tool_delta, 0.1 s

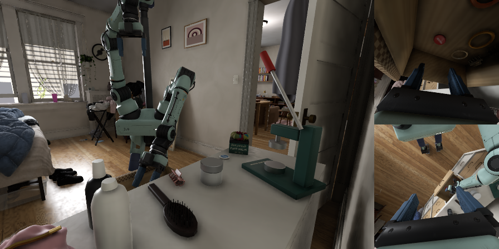R -250 -156 826, 0 100 0, 100 0 0, 94. L -158 351 565, -32 77 -56, 86 0 -50, 59. Camera 1070, 0 20 98, 100 -1 0

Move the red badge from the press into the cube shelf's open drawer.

R500500500 L470499446500500500503
